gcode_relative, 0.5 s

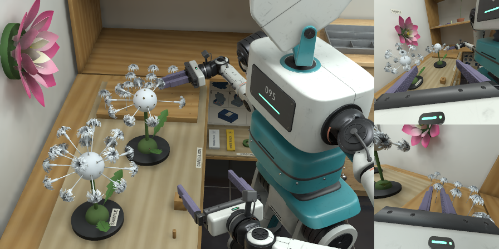R 188 -681 876, 98 -13 -16, -13 -99 1, 25. L 360 79 1064, -1 -98 -17, -100 1 0, 128. Base. Camera 781 881 1924, -33 -73 -60, -91 41 1

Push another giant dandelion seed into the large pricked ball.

T1 G91 G1 X38.1 Y-10.4 Z-38.0 A0.5 B-0.2 C-4.0 S24.8
